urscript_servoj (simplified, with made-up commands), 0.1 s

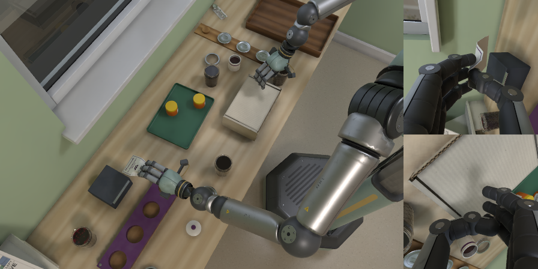R joints 70 17 -102 89 -45 -12 75, 479 83 131, 6 43 -90, 18 88 43, 0, tips 0 21 107, 23 25 147, 0 25 146, -23 24 146. L joints -34 56 -2 80 30 3 67, 468 693 183, 92 34 -22, -20 -7 -98, 0, tips 0 6 143, 23 -2 144, 0 -7 146, -23 -1 145. Torso joints 872. Base. Camera 57 777 1288, 32 -27 -91, -65 -76 0
right: servoj([1.2204, 0.3034, -1.7851, 1.5617, -0.7931, -0.2135, 1.3103])
right: rq_move(255)
right: set_thumb([0.000, 0.021, 0.107])
right: set_index([0.023, 0.025, 0.147])
right: set_middle([0.000, 0.025, 0.146])
right: set_ring([-0.023, 0.024, 0.146])
left: servoj([-0.5917, 0.9749, -0.0354, 1.3988, 0.5210, 0.0586, 1.1726])
left: rq_move(255)
left: set_thumb([0.000, 0.006, 0.143])
left: set_index([0.023, -0.002, 0.144])
left: set_middle([0.000, -0.007, 0.146])
left: set_ring([-0.023, -0.001, 0.145])
set_torso([0.872])
set_base([0.000, 0.000, 0.0000])

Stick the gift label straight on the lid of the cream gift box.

right: servoj([1.2496, 0.2889, -1.8054, 1.4662, -0.7848, -0.0538, 1.1217])
right: set_thumb([0.000, 0.021, 0.108])
right: set_index([0.023, 0.025, 0.146])
right: set_ring([-0.023, 0.025, 0.147])
left: servoj([-0.6477, 0.9561, -0.0690, 1.5615, 0.6030, -0.0415, 1.0918])
left: set_thumb([0.000, 0.000, 0.140])
left: set_index([0.023, -0.003, 0.144])
left: set_middle([0.000, 0.001, 0.143])
set_torso([0.870])
set_base([0.000, 0.000, -0.0002])
